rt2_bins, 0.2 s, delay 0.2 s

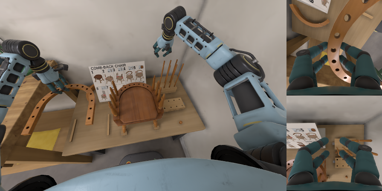R 679 -199 381, 43 1 -90, 3 -100 0, 24, tips 19 -20 131, 19 20 131, -19 20 131, -19 -20 131. L 524 382 307, 1 1 -100, -93 -38 -1, 22, tips 18 18 130, 19 -20 130, -19 -20 131, -19 18 131. Base. Head -8 54. Camera 127 -9 716, 57 -8 -81, -14 -99 0

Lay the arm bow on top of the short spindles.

0 128 128 128 128 128 128 200 128 128 128 128 128 128 128 128 128 128 128 128 131 102 153 128 128 128 239 128 128 128 128 128 128 128 128 128 128 128 128 128 128 128 128 128
